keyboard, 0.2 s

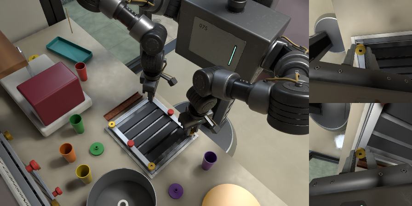R 14 839 631, 0 100 0, -25 0 -97, 25. L 165 838 467, 0 100 0, -91 0 -41, 26. Base. Camera 886, 3 82 58, 100 -3 0

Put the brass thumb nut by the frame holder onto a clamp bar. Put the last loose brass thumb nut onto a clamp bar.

R> e25 x8 L> e25 x8
